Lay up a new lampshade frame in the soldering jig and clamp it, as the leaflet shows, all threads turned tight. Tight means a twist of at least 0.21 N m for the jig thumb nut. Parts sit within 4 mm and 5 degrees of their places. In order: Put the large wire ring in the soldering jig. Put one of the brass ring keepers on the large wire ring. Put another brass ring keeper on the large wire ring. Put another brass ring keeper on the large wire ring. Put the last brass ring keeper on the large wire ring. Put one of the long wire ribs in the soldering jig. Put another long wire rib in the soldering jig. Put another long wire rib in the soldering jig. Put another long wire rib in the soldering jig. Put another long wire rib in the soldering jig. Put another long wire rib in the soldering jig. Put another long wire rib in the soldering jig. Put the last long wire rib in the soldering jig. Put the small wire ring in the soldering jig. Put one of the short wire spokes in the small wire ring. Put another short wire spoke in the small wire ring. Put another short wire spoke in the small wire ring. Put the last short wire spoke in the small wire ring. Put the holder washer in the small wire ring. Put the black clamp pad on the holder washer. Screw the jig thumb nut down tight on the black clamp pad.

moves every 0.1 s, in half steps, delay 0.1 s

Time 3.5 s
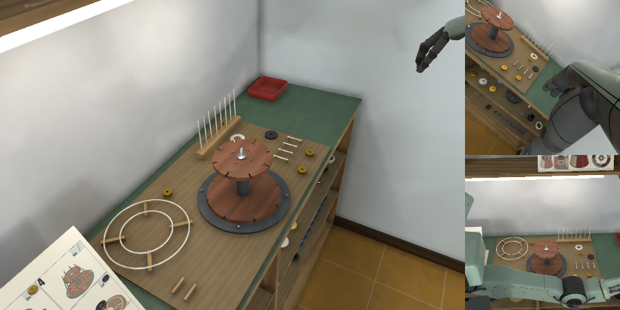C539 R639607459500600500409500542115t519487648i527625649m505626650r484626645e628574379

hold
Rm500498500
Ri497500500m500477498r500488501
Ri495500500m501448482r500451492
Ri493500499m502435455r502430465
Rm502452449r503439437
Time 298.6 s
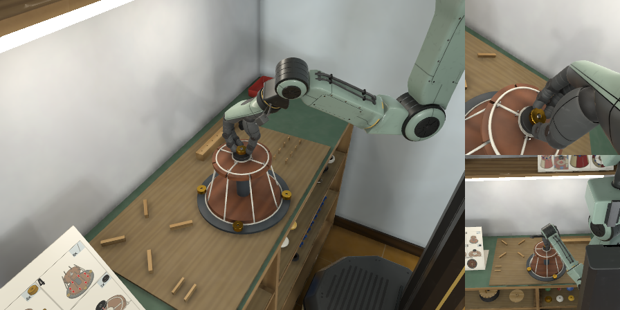C539 R501645434498600501426498567017t515536648i531574650m507569647r487552568e606621425

Rt517530489i496479492m500493498
R497500495
R497500495500502500500
hold
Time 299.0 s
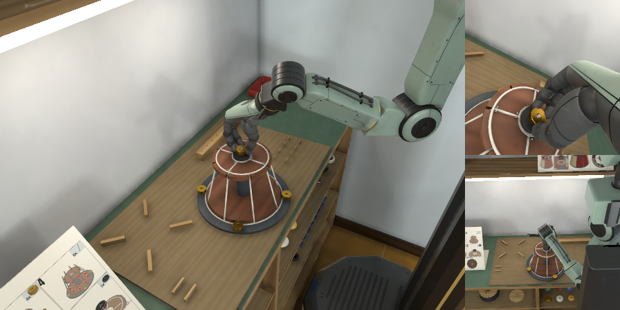C539 R501644433499600501430498572018t520535648i532574650m507571649r487552568e605620425

hold
R497500497500516500500
R497500497500534500500
R495502497500542498500
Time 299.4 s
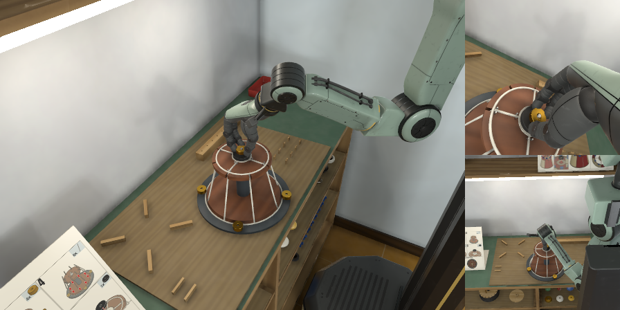C539 R501644433498600501437498578018t521535648i533574650m507571649r487552568e602620424

R496500499500540498500
R500500502500526498500t503526491i495481493
Rt495522492i496483493m500488495
R506500500t489521492i497488495m500487494
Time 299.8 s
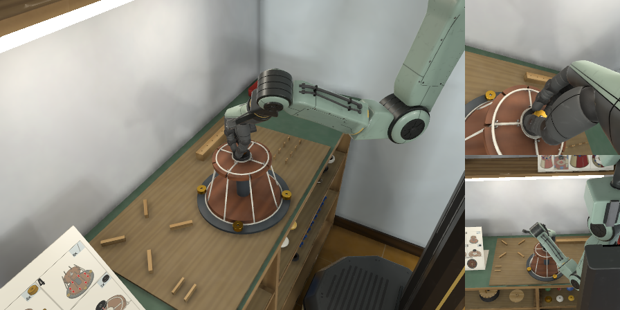C539 R499645433499600502457498590005t536546645i531568649m507573649r487552568e596619423

hold
Rt491515494m500489494
Rt491507498i499496498m501495497r500499502
Rt489490502i500509500m501506499r500499506
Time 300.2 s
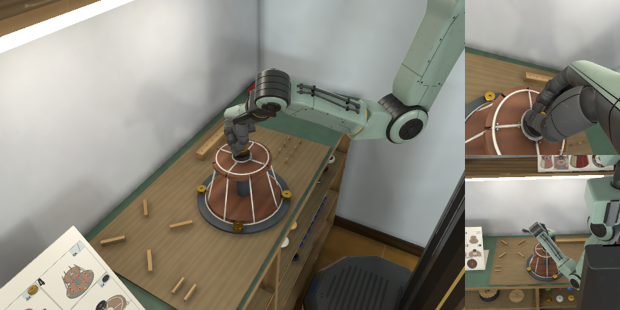C539 R499645433499600502457498590003t536548645i530568649m506572649r487552568e596619423

R510500500t488478504i500512501m501514501r500497510
Rt487476504i501519501m501515501r500498509
Rt487479502i500514501m501511501
Rt491492500i500508500m501504500r500499503
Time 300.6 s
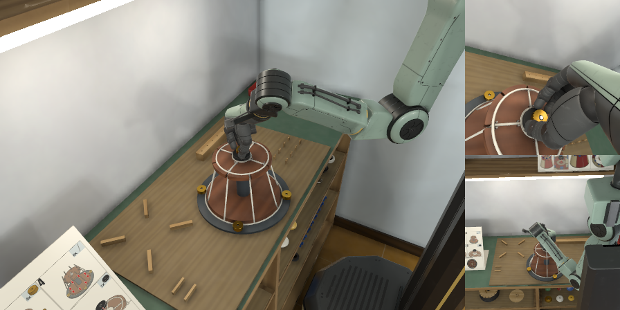C539 R501644433499600502457498590040t524526649i531584650m508587650r487549578e596619423

Rt496500500i500501500
Rm500499500
R500500498t501503500
hold
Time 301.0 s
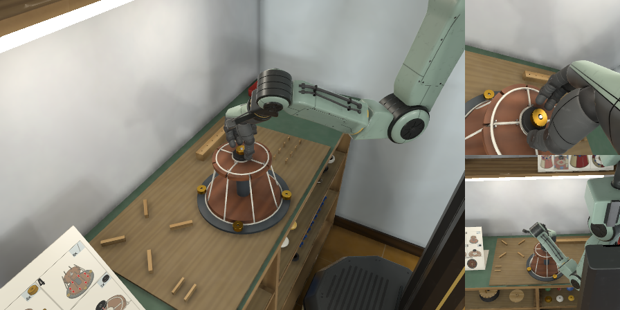C539 R500645433499600501457499590045t519523649i531588650m508588650r487548580e596619423

hold
hold
R500500500500494500500t500501500i500499500m500499500
R500500500500484500500t500502500
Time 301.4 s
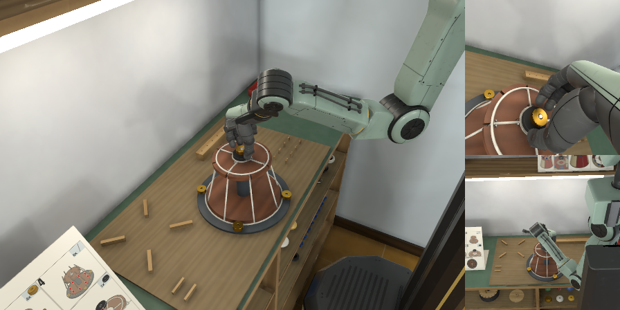C539 R500645433499600501456499590044t519524649i531587650m508588650r487548580e597619423

R502500500500460500500t501507499i499497500m500497499r500501498
R502500501500434500500t500502500i500499500m500499500r500501500
R503500503499426502500t500504500i500498500m500498500r500500499
R500500502499428502500t500498501i500501500m500500501r500500501
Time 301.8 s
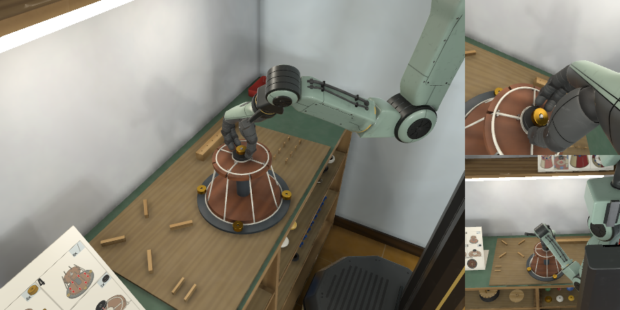C539 R501645433500600501427499568038t520528648i531585650m508586649r487549579e606621426

R500500500500432502500
R500500500500434502500t500498500i500501500r500500501
R500500500498436500500
R500498502498440500500
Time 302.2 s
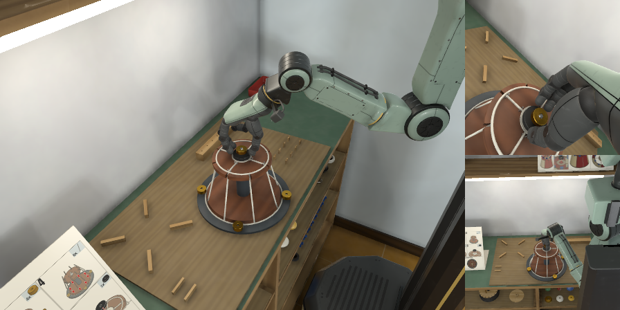C539 R501645433499600501403499523040t520527649i531586650m508586650r487549580e611621427

R500498502499448502500
R500500502499464502500
R498500500500484500500
hold
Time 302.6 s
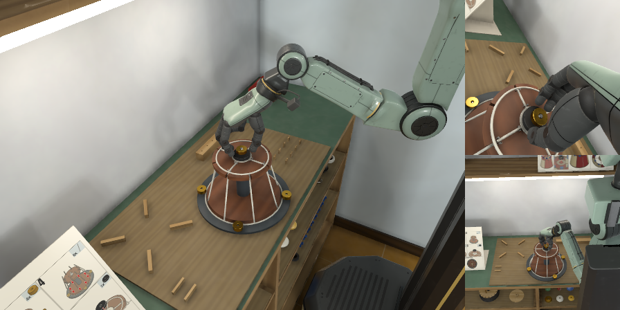C539 R501645433498600500401498490040t520527649i531586650m508586650r487549580e609621427

hold
Rm500499500
Rt500504500i500497500m500496500
Rt500505500i500496500m500495500
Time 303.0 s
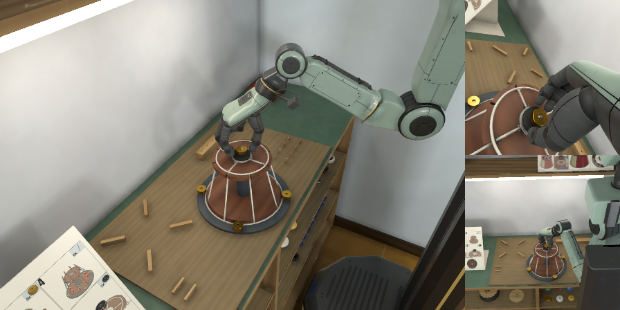C539 R500645433498600500401498490038t520527649i531585650m508584650r487549580e609621427

Ri500496500m500495500
Rt500504500i500496500m500495500
Rt500504500i500496500m500495500
Ri500496500m500494500
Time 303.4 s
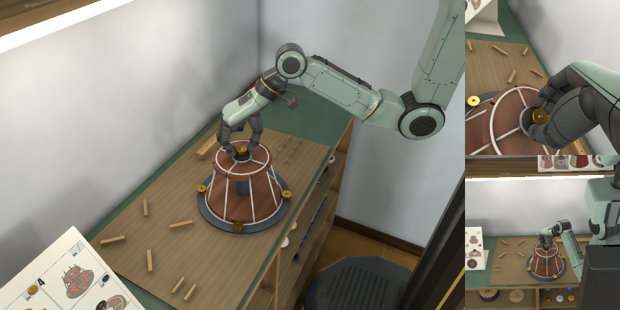C539 R500645433498600500401498490027t520532649i531580650m508578650r487549580e609621427

Rt500499500i500496500m500494500
Ri500496500m500499500
Ri500495500m500500499
Ri500495500
Rt500508498i499497499m500494498r500500499
Rt501519495i498493497m499489496r500500497
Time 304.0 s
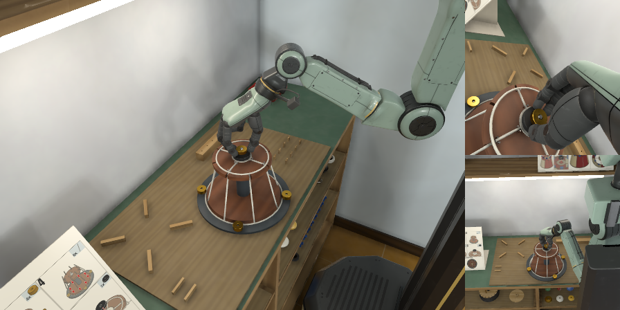C539 R500644433498600500401498490024t520532649i531575650m508576650r487549580e609621427

Rt502529491i498488495m499485494r500500496
Ri498487495
R500500500t503526492r500500497
Rr500500497
Rt503527491m500486494r500500497
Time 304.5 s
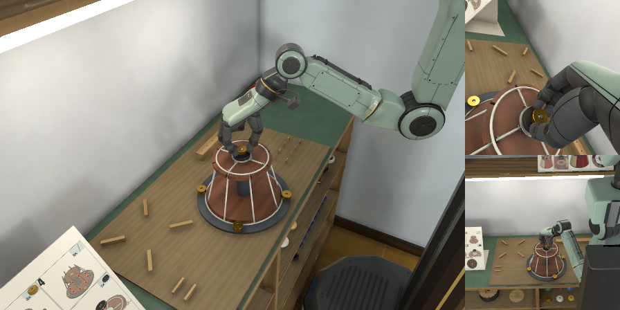C539 R500645433498600500401498490020t520534648i531575649m508574649r487549575e609621427

Ri498487496r500500497
Rt503528490r500501497
Rr500501497
Rt503529490i498486495m499485494r500501497
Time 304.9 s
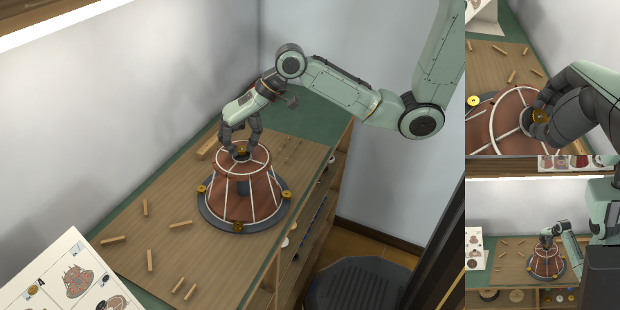C539 R500645433498600500401498490020t520535648i531575650m509574649r487549571e609621427

Rr500501497
R500500498
hold
Rm499485493r499501499
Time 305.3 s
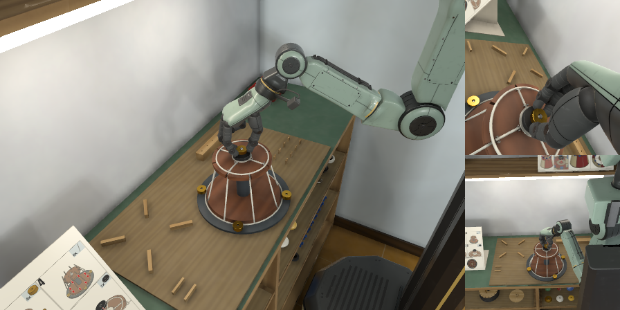C539 R500645433498600500401498490020t520535648i532574649m508574650r487551568e609621427

hold
R500500498500508500500
R500500498500520500500
R500500498500528500500
R500500500500534500500
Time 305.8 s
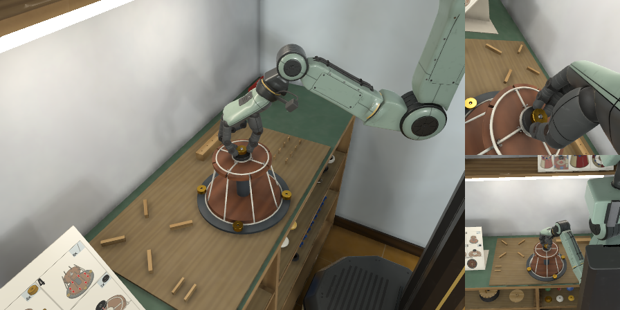C539 R500645433499600500400499503020t519535648i532574649m508574650r486551567e610621427

R500500500500538500500
R500500500500540500500
R500500500500542500500t508529490i497488496m498484493
R500500500500540500500
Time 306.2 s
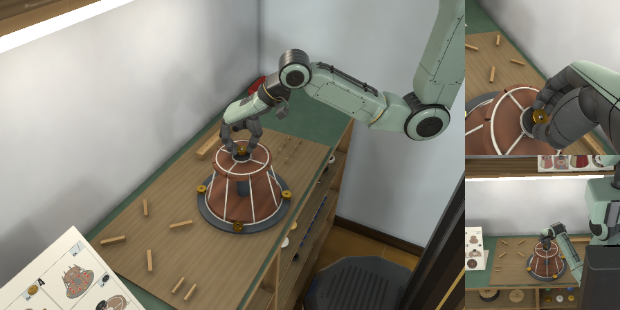C539 R500645433498600500405498532019t514535648i532572649m508574650r486551567e611621427

R500500502500536500500t512529490m499483492
R501500504500532500500
R500500500500522500500
Rt514529490i497487495m499485493
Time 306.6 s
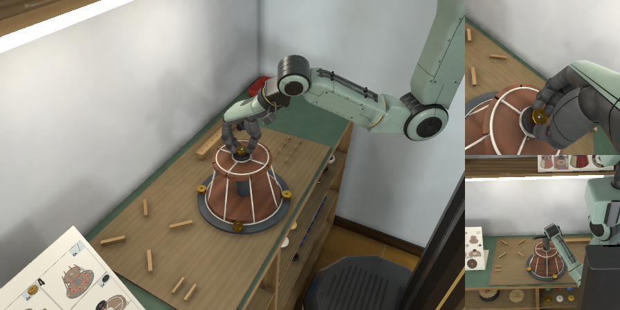C539 R501645433498600501415498552018t514536647i531574649m509572649r486551567e609621426

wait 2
Rt513527491m499487494
Rt507513497i498493498m500494498
Rt500499500i500499500m501500500
Ri500501500m500501500
hold
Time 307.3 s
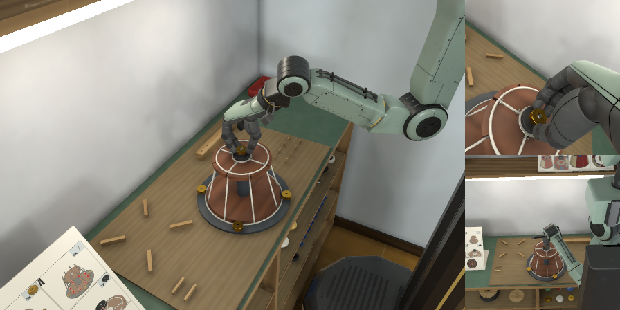C539 R501645433498600501415498553021t513534648i532575650m509573649r486551567e609621426

Rt501500500i500501500m500501500
R499500496500500500500t501499500i500502500
Rt502495500i500506500m500506500r500499501
Rt504491501i499510500m500512500r500498506
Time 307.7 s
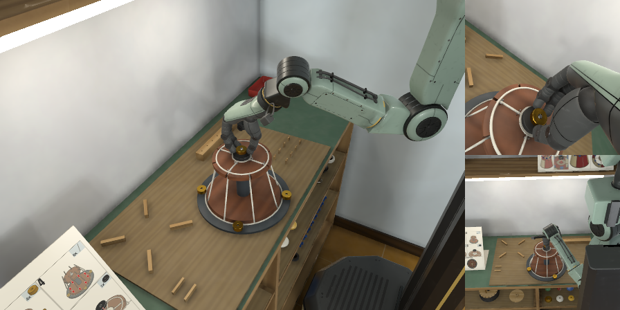C539 R500645433498600501416498554025t514532648i532578650m508576649r486551567e609621426

Rt505490500i499510500m500516499r500499507
Rt504495500m500510500r501500508
R500500502t502498500m500503500r501499506
Rm500499501r501499505
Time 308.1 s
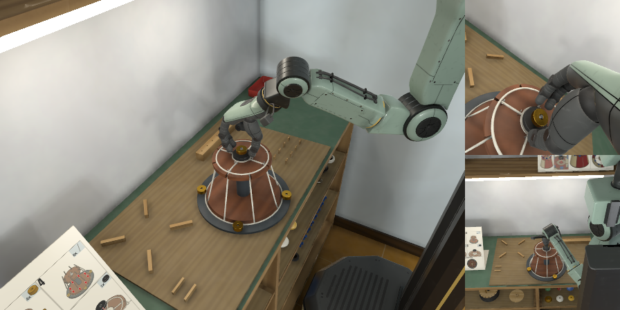C539 R500645433498600501415498553045t519524648i531588650m508589649r487550576e609621426

Rr500499503
hold
Rt501501500
Rr500500501
Rt500499500i500501500
Rt500503500i500497500m500496500
R500500498t500504500i500496500m500495500
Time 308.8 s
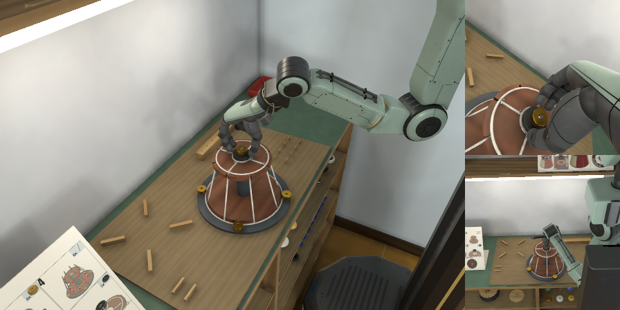C539 R500645433498600501415498553045t519524648i531588650m508588650r487549580e609621426

Rm500495500
Rt500503500i500496500m500495500
Rt500503500i500496500m500495500
Ri500496500m500495500
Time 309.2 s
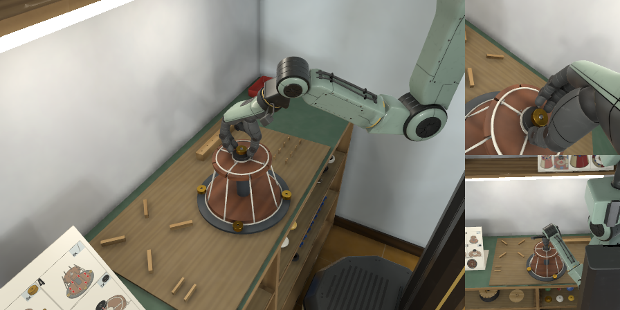C539 R500645433498600501415498553035t520528648i531583650m508582650r487549580e609621426

Rt500503500i500496500m500500499
Rt500503500i500496500m500500499
R502500500t500503500i500496500
Rt500503500i500496500
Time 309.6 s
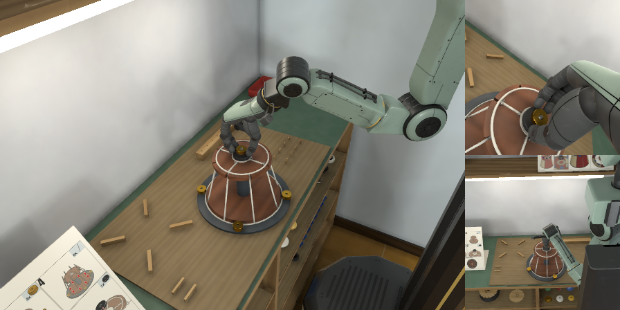C539 R500645433498600501415498553029t520532648i531578650m508581649r487549580e609621426

Rt500504500i500496500
Ri500499500
Rt500506498i499497499m500497499r500500499
Rt501518495i498492497m499492497r500500496
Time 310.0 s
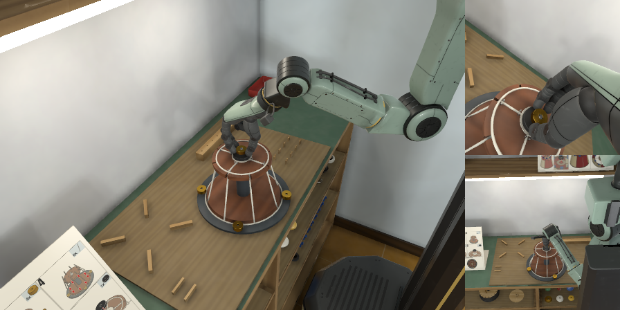C539 R500645433498600501415498553025t520534649i531576650m508581649r487549580e609621426

Rt502528490i498486495m499487495
Rt503529490i498486495m499489496r500500496
Rt503529490i498484495m500490497r500500497
Rr500500497
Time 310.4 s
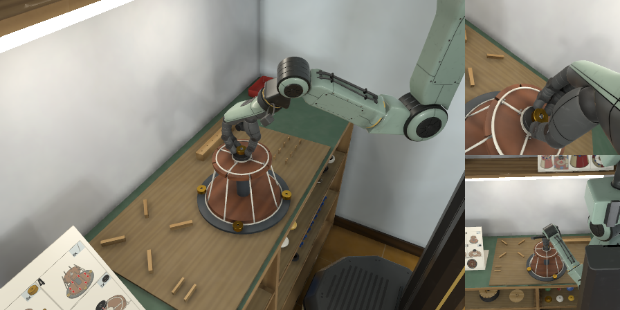C539 R501645433498600501415498553020t520536648i531575649m507576648r487549575e609621426

Rr500500497
Rr500501497
hold
R499502502r500501497
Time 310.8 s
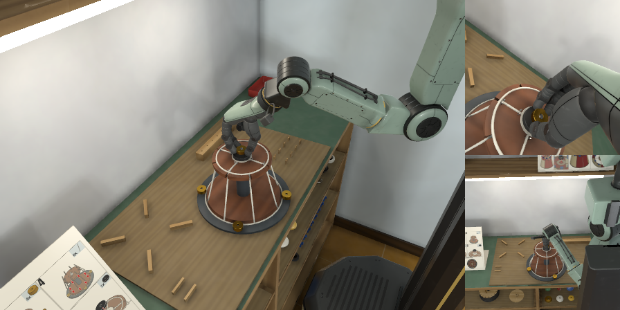C539 R501645433498600501415498553020t520536648i531575650m508575648r487550571e609621426

R499504502
R499508502r500501497
R499510502
hold
R499512502
